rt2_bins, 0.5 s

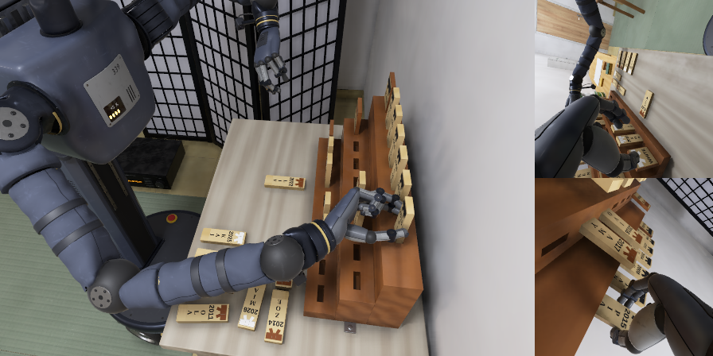R 766 -74 1036, 97 23 -1, -23 97 1, 36, tips 14 21 124, 23 72 126, 7 72 126, -10 42 56, -22 42 51. L 407 303 997, 54 -6 -84, 10 99 0, 44, tips 15 -17 124, 24 -76 125, 7 -76 125, -9 -40 66, -21 -39 59. Base. Camera 708 -489 1585, -27 60 -76, 93 36 -5

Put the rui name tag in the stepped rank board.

0 115 126 128 139 148 113 136 129 125 128 128 130 128 128 130 128 128 127 135 128 126 133 128 128 128 128 128 128 138 128 128 128 128 128 128 128 128 128 128 128 128 128 128 128 128 128 128
